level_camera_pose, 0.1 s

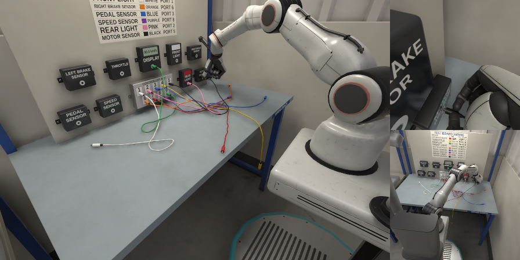R 63 357 1228, -48 87 11, 61 23 76, 0, tips 25 54 155, 26 80 156, 9 63 89, -14 61 80, -31 59 72. Base. Camera 422, -1 52 86, 100 2 0
R516589557452587511561523576000t500500500i500500500m500500500r500500500l500500500 B500500500

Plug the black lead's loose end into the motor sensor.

R514589558453587512561523576000t504519489i504482490
